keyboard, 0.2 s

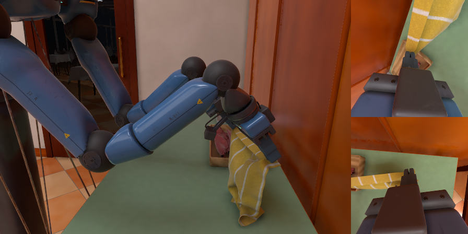R 222 258 542, 58 81 8, 15 0 -99, 2. L 184 265 794, 58 81 9, -80 59 -12, 2. Base. Camera 468, 0 29 96, 100 1 0

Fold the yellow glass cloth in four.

R> r19 x2 L> r19 w1 x2
